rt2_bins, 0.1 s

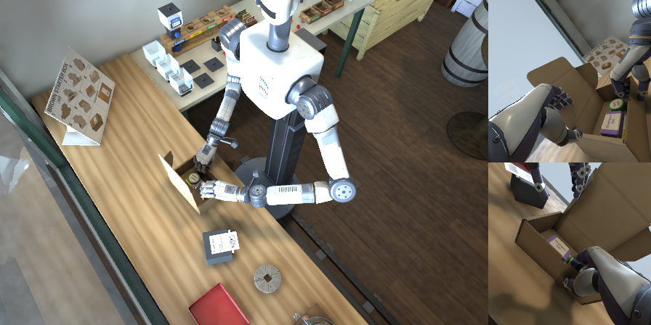R 381 -46 849, 14 4 -99, 96 25 14, 2, tips 16 42 123, 21 60 124, 5 57 125, -12 54 121, -27 56 109. L 455 104 943, 38 -50 -78, -48 61 -63, 59, tips 15 -12 124, 21 -83 125, 4 -87 124, -13 -83 121, -28 -85 110. Base. Camera 759 661 2244, -33 -39 -86, -77 63 2

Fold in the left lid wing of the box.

0 128 128 128 128 128 128 156 128 120 128 128 135 128 128 133 128 128 134 128 128 134 128 124 130 131 127 128 122 94 128 128 128 128 128 128 128 128 128 128 128 128 128 128 128 128 128 128
